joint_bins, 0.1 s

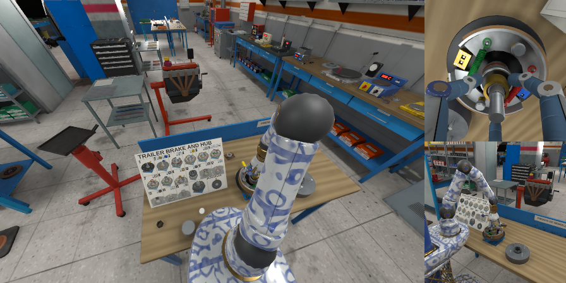R joints 35 21 1 128 -2 31 -34, 347 -201 943, -1 -1 -100, 100 1 -1, 43, tips 0 -29 147, 26 15 146, -25 15 146. Torso joints 590. Base. Head -15 46. Camera 18 130 1616, 67 -18 -72, -26 -97 0

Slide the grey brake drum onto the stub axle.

128 127 128 128 128 129 128 76 128 128 128 128 128 128 128 128 128 128 128 128 128 128 128
